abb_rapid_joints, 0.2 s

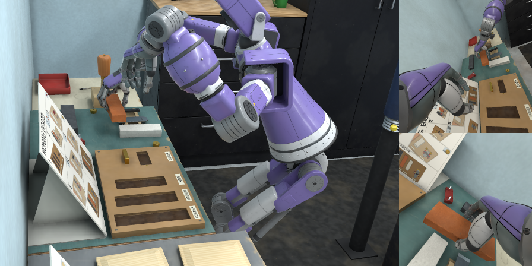R joints 126 29 -98 107 59 -66 67, 548 3 103, 0 0 -100, 94 34 0, 44, tips 15 17 124, 23 76 125, 6 76 125, -10 41 57. L joints 111 75 -32 92 110 -106 -23, 421 382 341, 0 0 -100, -65 76 0, 29, tips 15 -25 124, 21 -69 126, 4 -69 125, -12 -70 122. Torso joints 367. Base. Camera 307 1597 834, -4 -89 -45, -100 0 9
T_ROB_R: MoveAbsJ [125.5,29.0,-97.6,106.8,58.5,-66.1,66.9], vmax, fine, tool0;
T_ROB_R: g_MoveTo 44.2;
T_ROB_R: Set_thumb [15.1,16.6,124.5];
T_ROB_R: Set_index [23.3,75.8,125.3];
T_ROB_R: Set_middle [5.8,75.8,125.5];
T_ROB_R: Set_ring [-9.9,41.3,57.2];
T_ROB_L: MoveAbsJ [111.5,75.3,-31.8,91.8,109.6,-106.2,-23.1], vmax, fine, tool0;
T_ROB_L: g_MoveTo 29.4;
T_ROB_L: Set_thumb [15.0,-24.7,124.3];
T_ROB_L: Set_index [20.9,-68.8,125.6];
T_ROB_L: Set_middle [4.1,-69.4,125.3];
T_ROB_L: Set_ring [-12.4,-69.7,121.6];
Set_torso [367.0];
Set_base [0.0,0.0,0.0];

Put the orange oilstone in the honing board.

T_ROB_R: MoveAbsJ [125.5,29.4,-97.4,108.7,58.2,-67.1,68.1], vmax, fine, tool0;
T_ROB_R: g_MoveTo 29.3;
T_ROB_R: Set_thumb [17.2,46.0,117.2];
T_ROB_R: Set_index [22.0,60.6,122.3];
T_ROB_R: Set_middle [5.5,60.7,120.6];
T_ROB_R: Set_ring [-9.9,41.7,56.8];
T_ROB_L: MoveAbsJ [111.2,75.5,-31.8,92.0,109.7,-106.0,-23.2], vmax, fine, tool0;
T_ROB_L: g_MoveTo 29.2;
T_ROB_L: Set_thumb [15.2,-24.9,124.3];
T_ROB_L: Set_index [20.9,-69.0,125.7];
T_ROB_L: Set_middle [4.1,-69.3,125.4];
T_ROB_L: Set_ring [-12.4,-69.6,121.7];
Set_torso [368.1];
